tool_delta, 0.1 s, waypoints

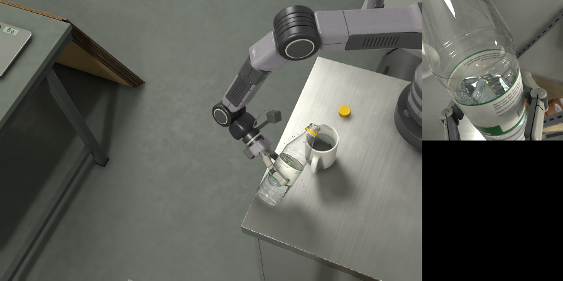R 32 1137 549, 61 36 -70, -29 -72 -63, 58. Camera 1230, -11 86 50, 99 12 0

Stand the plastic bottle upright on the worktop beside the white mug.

R499501499508509532495
